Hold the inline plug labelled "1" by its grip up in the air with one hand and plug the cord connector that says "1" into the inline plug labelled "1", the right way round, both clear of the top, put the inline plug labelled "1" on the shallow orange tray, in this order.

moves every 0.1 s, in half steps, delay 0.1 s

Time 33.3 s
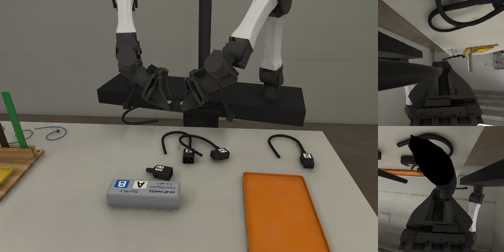C529 R485604476588543477527496596032 L492602474413543523471494404034

R593432515471460472500 L424424562488540540500
R608412520464452464500 L413406576486550550500
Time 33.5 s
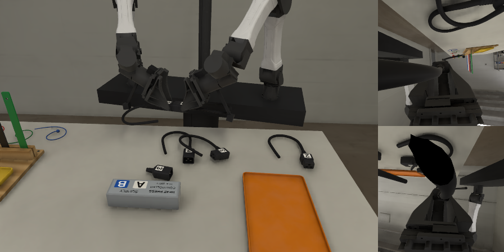C529 R486604476588542478526496596032 L491602474413543524471494405034

R625396527457442459500 L402388593482560560500
R638380534452434454500 L393372607481568565500
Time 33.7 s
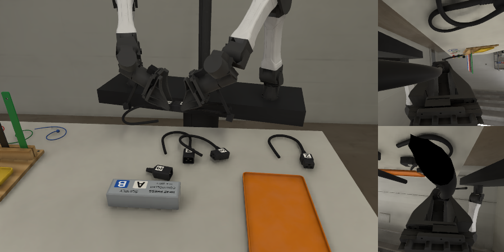C529 R486604476588542478526496596032 L491602474413542524471493405034

R649368538447428449500 L386360620480574571500
R651366540447426449500 L386358622477576573500
hold
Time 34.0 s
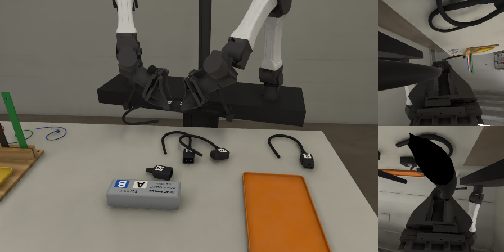C529 R487604477588542478525496597032 L490602474412542524470493405034

L391354619477574573500
hold
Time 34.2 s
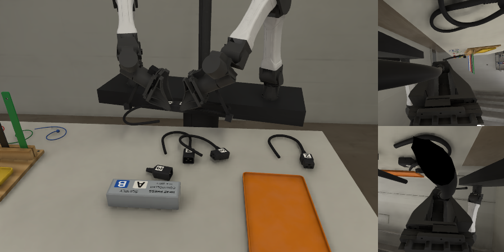C529 R488604477588542479525495597032 L490603475413542525469493405034

hold
hold
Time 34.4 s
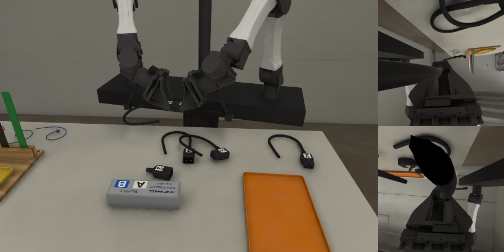C529 R487605477588543479525495597032 L490603475413543525470494405034

R629378526450438453500 L403370597481564565500
R613394518457448459500 L413386580482554558500
R595412513464456466500 L424402564486546548500
R576428505469466471500 L435420550488536540500
R561444502476474479500 L446436534489526533500
R543460498483482484500 L461454521491518523500
R523476496489490492500 L476472507495508515500
